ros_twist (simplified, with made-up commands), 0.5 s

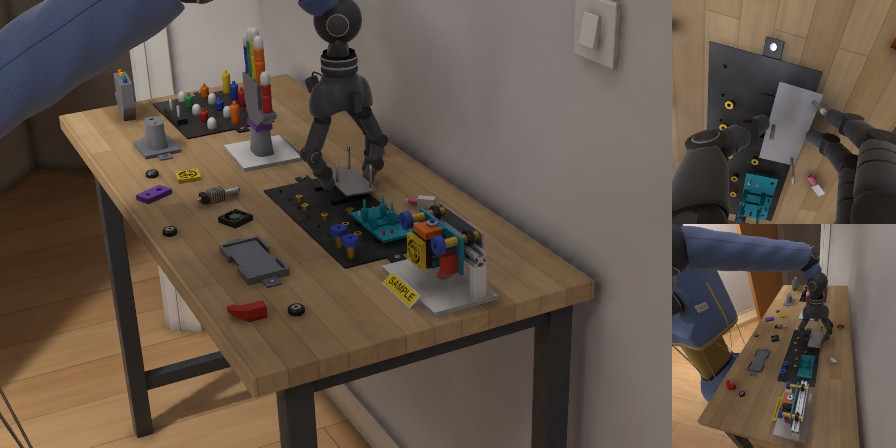R 792 37 36, -2 0 -100, 92 39 -2, 60, tips 0 -31 177, 15 63 178, -15 41 179. Base. Camera 450 -1667 759, 17 89 -42, 98 -21 -5

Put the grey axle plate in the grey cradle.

twist: {linear: {x: -0.048, y: -0.057, z: 0.057}, angular: {x: 0.00, y: 0.00, z: 0.00}}
gripper: {position: 0.046}
thumb: {thumb_x: 0.000, thumb_y: 0.000, thumb_z: 0.000}
index: {index_x: 0.000, index_y: 0.000, index_z: 0.000}
middle: {middle_x: 0.000, middle_y: 0.000, middle_z: 0.000}
cmd_vel: {linear: {x: 0.000, y: 0.000}, angular: {z: 0.000}}
